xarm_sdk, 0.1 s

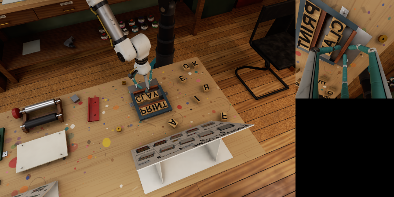R 198 -582 28, 6 0 -100, -81 59 -5, 30, tips 0 -22 199, 18 11 199, -18 11 199. Base. Camera 559 -1060 839, -32 44 -84, 83 55 -3
arm.set_servo_cartesian([198.4, -581.8, 28.3, -177.4, 1.8, -126.2])
arm.set_gripper_position(145)
arm.move_thumb(0.0, -21.5, 199.2)
arm.move_index(18.1, 11.2, 199.1)
arm.move_middle(-18.0, 10.9, 199.0)
base.move(0.0, 0.0, 0.0)

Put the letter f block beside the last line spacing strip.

arm.set_servo_cartesian([199.6, -584.3, 36.5, -170.1, 1.1, -126.5])
arm.move_thumb(0.0, -21.6, 199.1)
arm.move_index(18.0, 11.5, 199.0)
arm.move_middle(-17.9, 11.1, 198.9)
base.move(0.1, -0.1, 0.0)
